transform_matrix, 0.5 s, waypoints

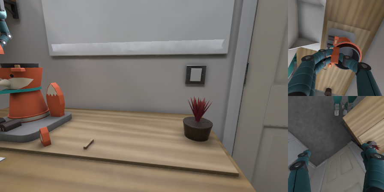R 418 -135 408, 0 0 -100, 0 100 0, 126, tips 0 -75 146, 12 74 147, -12 74 147. L 148 714 286, -5 -5 -100, 68 73 -7, 9, tips 0 12 143, 12 -14 145, -12 -14 145. Base. Head 46 13. Camera 173 67 226, 68 70 -22, 72 -70 0
right matrix: -1.000 0.002 0.004 0.418 0.002 1.000 0.000 -0.135 -0.004 0.000 -1.000 0.408; gripper: 0.126; thumb: 0.000 -0.075 0.146; index: 0.012 0.074 0.147; middle: -0.012 0.074 0.147
left matrix: -0.734 0.677 -0.052 0.148 0.679 0.733 -0.051 0.714 0.003 -0.073 -0.997 0.286; gripper: 0.009; thumb: 0.000 0.012 0.143; index: 0.012 -0.014 0.145; middle: -0.012 -0.014 0.145
base: 0.000 0.000 0.000
head: 0.800 0.226

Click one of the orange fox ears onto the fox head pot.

right matrix: -1.000 0.002 0.002 0.418 0.002 1.000 0.000 -0.135 -0.002 0.000 -1.000 0.407
left matrix: -0.643 0.763 -0.067 0.126 0.766 0.641 -0.039 0.726 0.013 -0.076 -0.997 0.267; gripper: 0.000; thumb: 0.000 -0.014 0.128; index: 0.012 0.010 0.134; middle: -0.012 0.008 0.135
head: 0.798 0.226
